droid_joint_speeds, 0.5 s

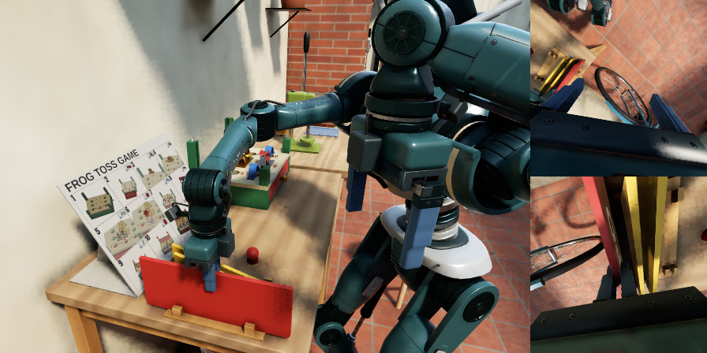R joints 87 -7 -98 57 -88 82 93, 504 83 108, -1 0 -100, -50 -87 0, 9. L joints 143 72 -111 121 -61 108 -130, 319 314 354, 0 1 -100, 0 100 1, 110. Torso joints 402. Base. Camera 532 605 563, -22 -89 -40, -97 24 1

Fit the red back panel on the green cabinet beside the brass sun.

[0.14, 0.03, 0.08, 0.06, 0.08, 0.13, 0.02, 1.00, 0.00, 0.00, 0.00, 0.00, 0.00, 0.00, 0.00, 0.00, 0.000, 0.000, 0.000, 0.000]
